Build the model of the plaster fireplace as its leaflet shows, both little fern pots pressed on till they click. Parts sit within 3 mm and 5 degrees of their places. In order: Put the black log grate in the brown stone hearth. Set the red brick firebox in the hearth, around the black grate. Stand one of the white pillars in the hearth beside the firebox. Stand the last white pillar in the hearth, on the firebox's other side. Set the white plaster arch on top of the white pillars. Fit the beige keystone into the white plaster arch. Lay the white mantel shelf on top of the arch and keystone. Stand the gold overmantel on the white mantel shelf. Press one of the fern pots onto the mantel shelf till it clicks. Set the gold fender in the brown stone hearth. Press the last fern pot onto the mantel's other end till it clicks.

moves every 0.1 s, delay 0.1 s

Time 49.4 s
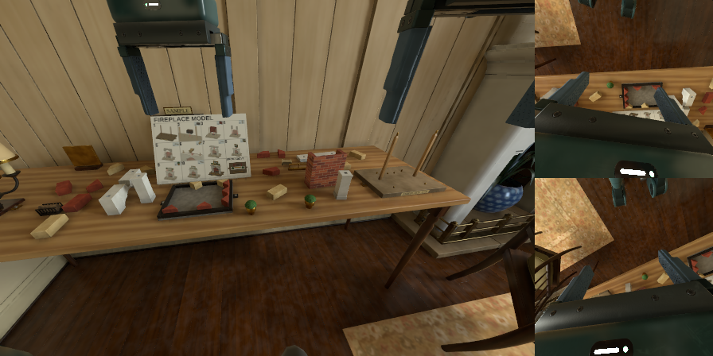C530 R545510294500600499401500513110e596478246 L469512320500600500401500513110e413479276

hold
R500498500 L500498500
R500491500e500491500 L500491500e500491500
R500483500e500482500 L500483500e500482500
R500477500e500478500 L500477500e500478500
R500474500e498478500 L500474500e502479500
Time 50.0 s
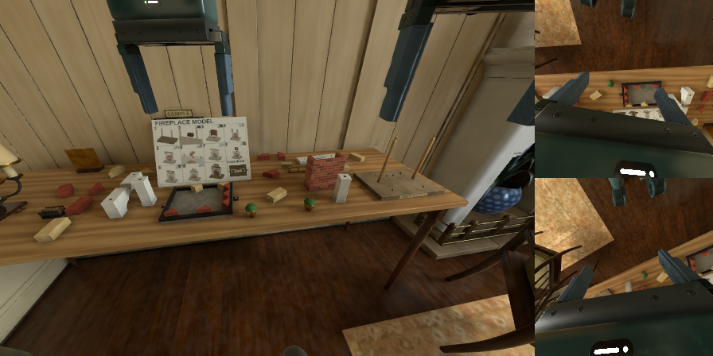C530 R545510294500600499401500513110e596478246 L469512321500600500401500513110e413479275

R500476500e499479500 L500476500e501479500
R500480500e500480500 L500480500e500480500
R500482500e501481500 L500482500e500480500
R500481500e500480500 L500481500e500480500
R500481500e501480500 L500481500e499480500
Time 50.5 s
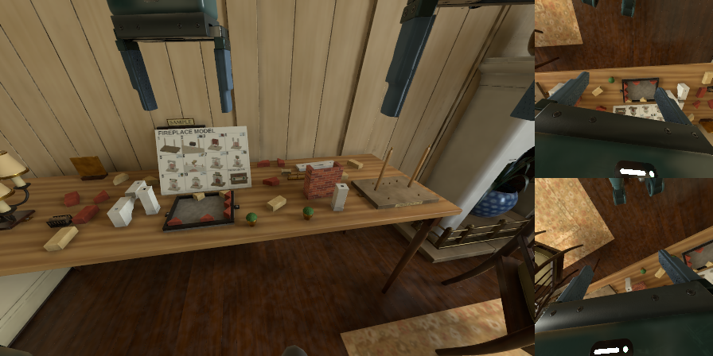C530 R545508294500600499401500513110e596478246 L469510321500600500401500513110e414479276

R500486500e502481500 L500486500e498481500
R500494500e502489500 L500494500e498489500
hold
hold
hold
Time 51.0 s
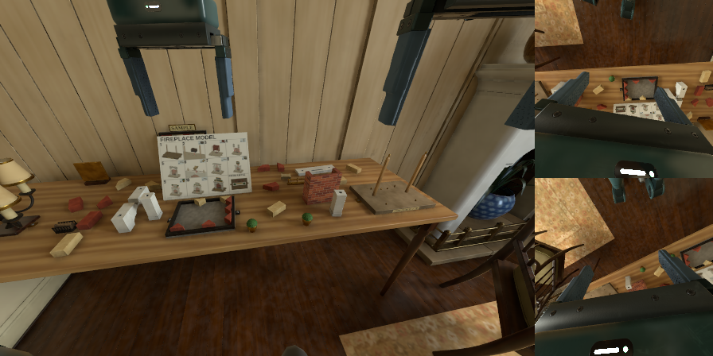C530 R545510294500600499401500513110e596478246 L469512321500600500401500513110e413479276

hold
B501500500
B506503501
B516508503
B529514505
B540519506
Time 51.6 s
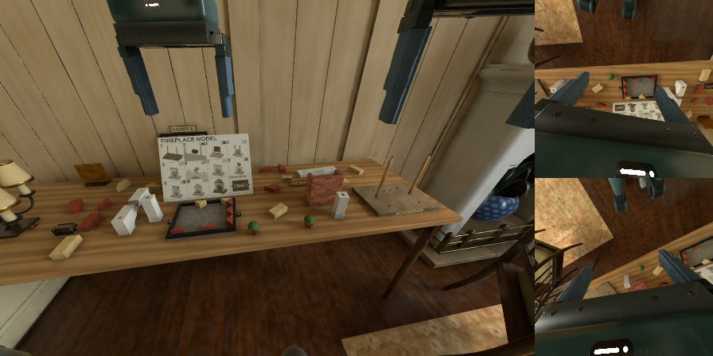C530 R545510294500600500401500513110e596479247 L469512321500600501401500513110e413479276

B548523507
B553526509
B556527509
B556527509
B554525509
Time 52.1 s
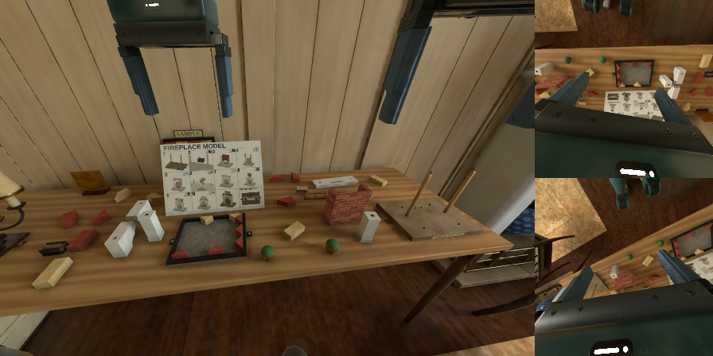C530 R545510294500600499401500513110e596479246 L469512321500600500401500513110e413479276

B548523508
B540519506
B530515505
B519509503
hold
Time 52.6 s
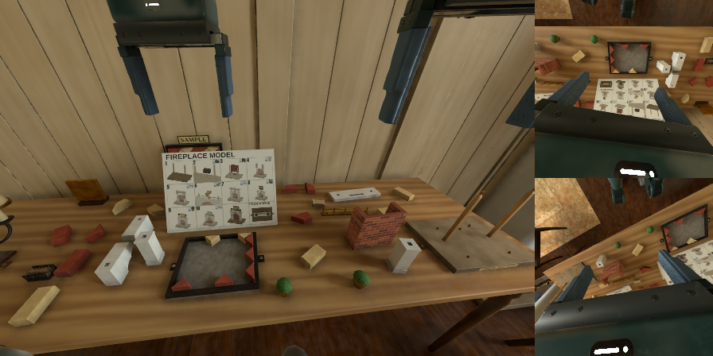C530 R545510294500600499401500513110e597478244 L469512321500600500401500513110e414479274

hold
hold
hold
hold
hold
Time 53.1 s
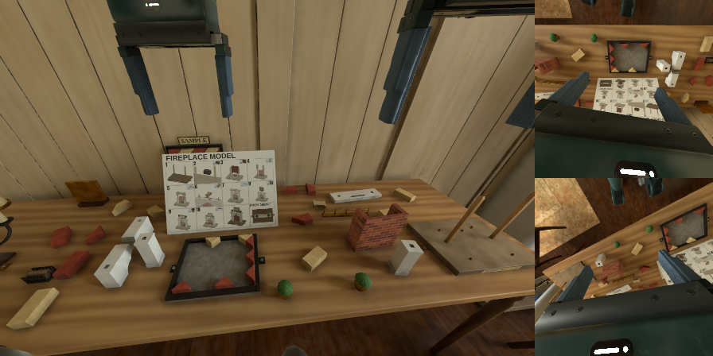C530 R545510294500600499401500513110e596478246 L469512320500600500401500513110e413479275

hold
R501506505500501500460 L493505500500499500460
R503515511500503500460 L484512501500497500460e483510502
R507527520500508500460 L471520501500493500460e470518501
R512537527500512500460 L460528501500490500465e461524497
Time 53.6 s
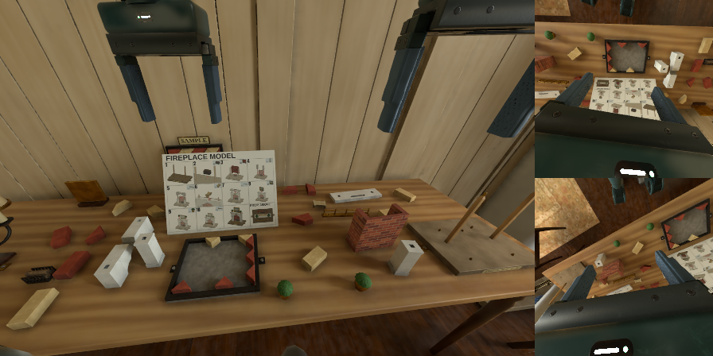C530 R545513297500600499401500515101e597479247 L465515321500600500401500511099e409481276

R517541532500516500460e512517519 L452533501500487500500e456531496
R520542534500519500460 L449534501500485500500e457535494
R522541535501522500500 L448534502500483500500e459540493
R523538534501522500500 L448533501500482500500
R524536534501523500500e508520520 L449532501500481500500e468542488
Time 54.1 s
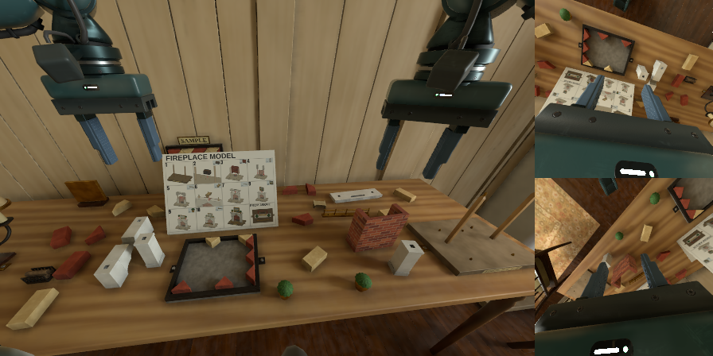C530 R556537315500600499413500549051e601487256 L437534322501600501402501482064e387498273

R524535534500523500500e507521521 L450531502499481501500e472541487
R524535533500523500500e506521520 L451531502499480501500
R525536532501524499500e505522520 L450531501500479501500
R525537531501523499500e506526520 L451530501500479501500e483541484
R525538531501523500500e504527520 L451530501500479500500e486539484
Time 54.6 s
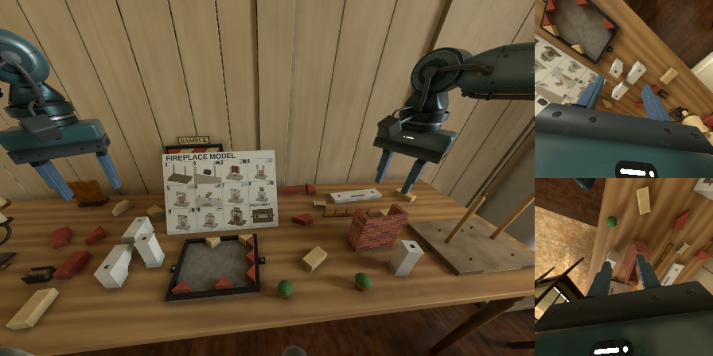C530 R568554331500600499438500579043e605498267 L413550322500600500413500450064e372520265

R524541530501522500500 L451530502500479500500
R522544527501520500500e501528519 L451530502500479501500
R519547522500517500500e502529516 L451530501500478501500
R514546516500514500500 L451530502500478501500
R507535509501509499500 L451531502500479501500
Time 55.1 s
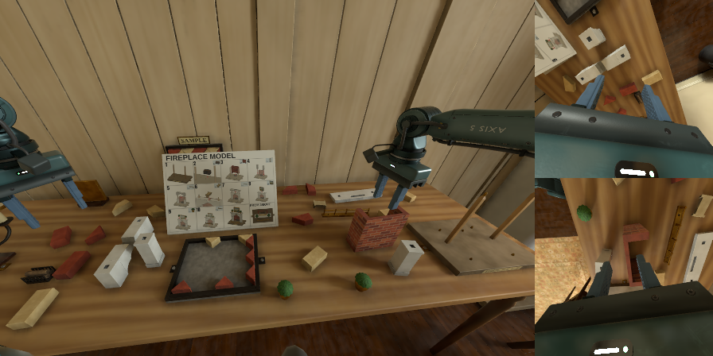C530 R581580347499600499476501597043e606513277 L383568323500600500444500417064e366538256

R503523504501505499500 L450532502501480501500
R501511501501502500500 L451531502501480500500
L451532501500481500500
L451535502500481501500
L451537503501482501500
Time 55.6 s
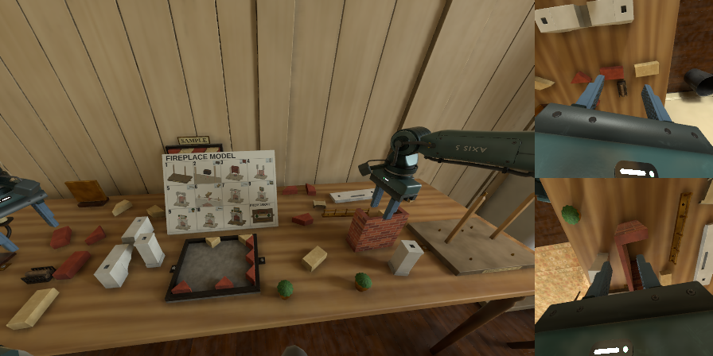C530 R582589349500600500483500599043e606518280 L356586324501600499479500402064e365545251

L453540503501483501500
L456542503501485501500
L464545503501487500500
Re500499500 L472545503501489500500e506496525
L483535503501493501500e505502520
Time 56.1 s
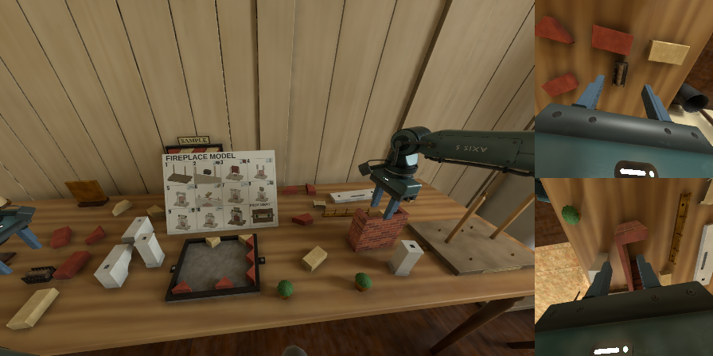C530 R582589349500600500483500599043e606518279 L334609324501600499508499400064e367541257

L492529502500496501500e504504516
L498515502e502502507
L500503501501500500500e500501501
Le500500500
hold
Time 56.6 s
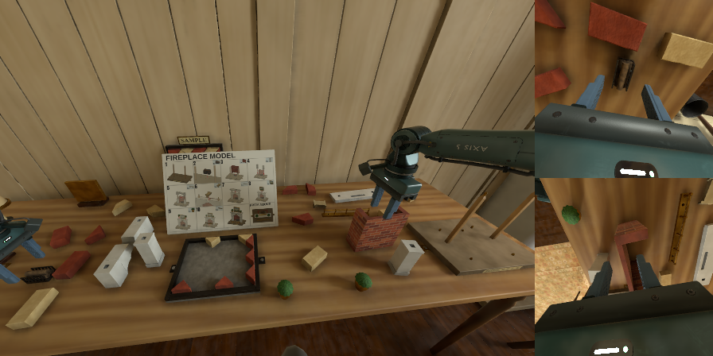C530 R582589349500600500483500599043e606518279 L330618325500600500513500401064e368542264

R500501501 L501501501
R500505500 L501505501
R499511499 L501511502
R500519498 L501519502500501500500
R500525497e501506501 L501525502e504509511
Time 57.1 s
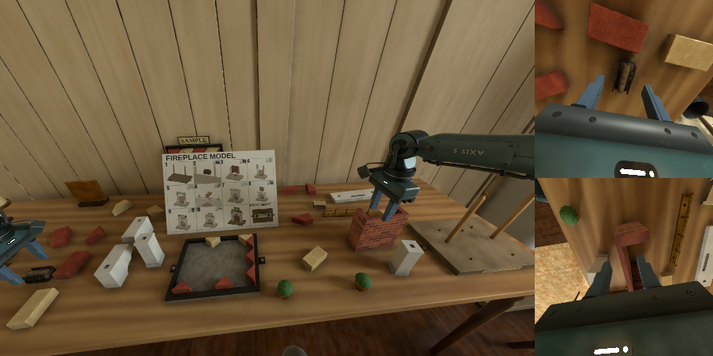C530 R582592349500600500483500599043e606519280 L331621326500600500513500401064e369542265

R500527498e504517503 L501523501
R500526500e504521504 L501516500
R501521500 L500507500
R500513500
R499506500
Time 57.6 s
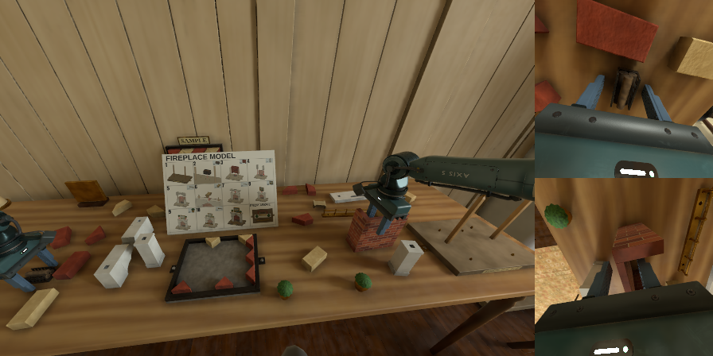C530 R582605348500600500483500599043e607526281 L331630326500600500512500401064e370545269

R500502500
R500500500
hold
R500500500500499500460 L500500500500500500460
R500500500500499500460 L500500500500500500460
R500500500500500500460 L500500500500500500460
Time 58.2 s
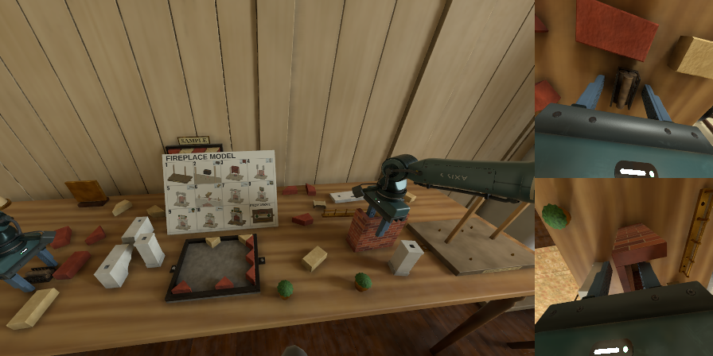C530 R582606348500600500482500598041e607527282 L331630326500600500512500401062e370545269

L500500500500500500460
L500500500500500500460
L500500500500500500465
hold
hold
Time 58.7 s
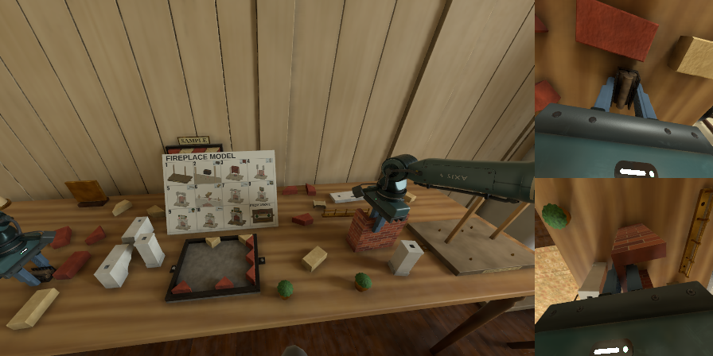C530 R582606348500600500482500598010e607527282 L331630326500600500512500401032e370545269

R500498500 L500499500
R500491500 L500491500
R500481501 L501481500
R500466501500501500500 L504468501
R500454501500503499500 L510458502500499500500
R500449504501512499500 L525455503500497500500
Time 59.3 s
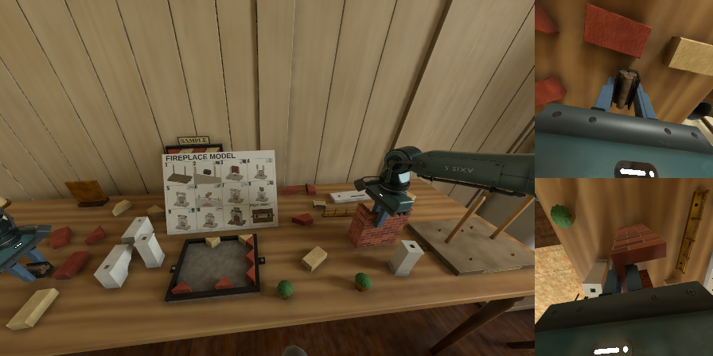C530 R582599348499600499483501599010e608524280 L332622326500600500512500401031e369543265

R500451506501523500500 L539457503500496499500
R500456508500528500500 L549464505499494499500
R500459510500530500500e485481504 L556471507499493500500
R500463512501531499500e483482505 L560478508500492500500
R500465514501532499500e482487507 L562483508500492499500
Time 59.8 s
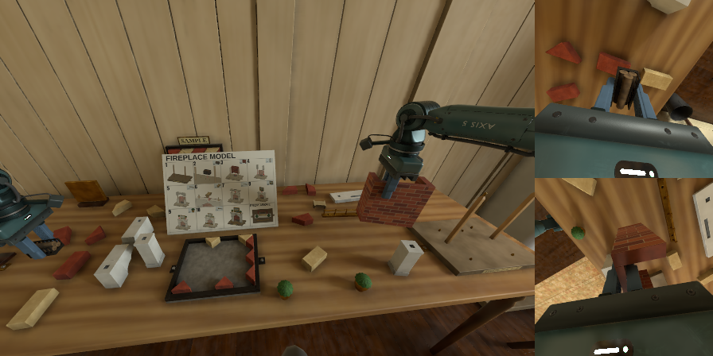C530 R582574352499600499524501597010e603514280 L353601328499600500521500402031e366542254

R499468515501533500500e480490510 L563488509499492499500
R496470516501532500500e476491512 L564492511499491499500
R491473514500532499500e473492512 L565494512500491499500
R486477509500531499500 L564496512500491498500
R481486498501530499500 L564499512500492499500
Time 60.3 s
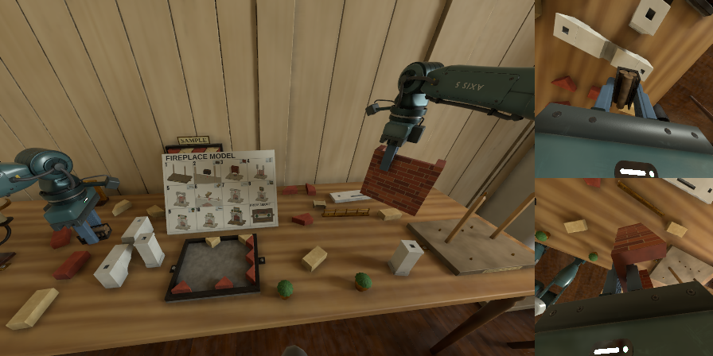C530 R580557360500600500576500565010e591508286 L387594334499600500537501407031e368540261

R477495487501530499500 L564502513500492499500
R477501479500531500500 L563503514500492499500e519488539
R477503474500533500500 L562506516500493499500e524487542
R478506470500532500500e515490484 L561509517500495499500
R478508468500531500500 L560513517500497500500
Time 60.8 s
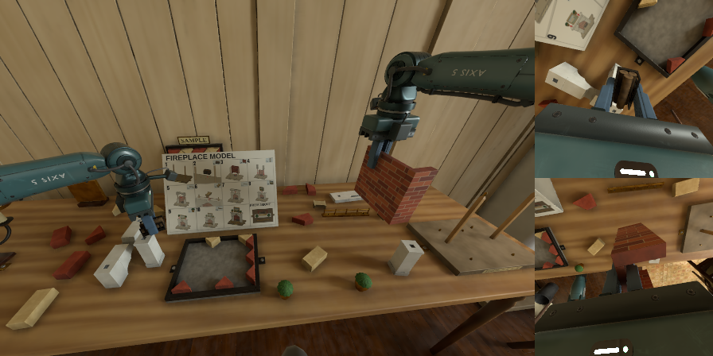C530 R568554353501600501599499512010e592501281 L421595341500600500550500413031e377534281

R480512468499528500500 L555518517500498500500
R483515471499524500500 L547522516
R488516480499516500500e508501494 L531522511
R494514489499508500500e509509500 L515518506
R498508495 L505511503
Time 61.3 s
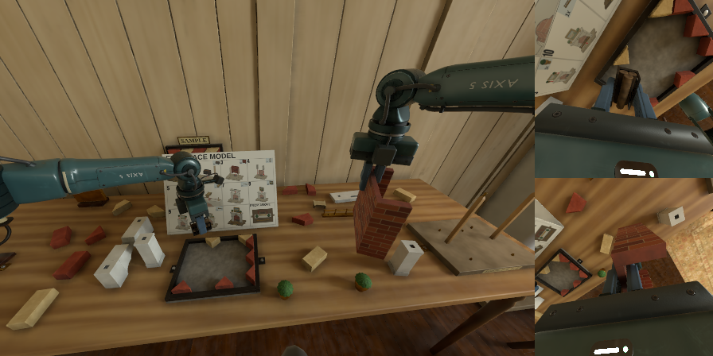C530 R559561338501600500595499468010e598499274 L447604349499600499552500415031e394534301

hold
R499498500500500501500
hold
hold
R500499499
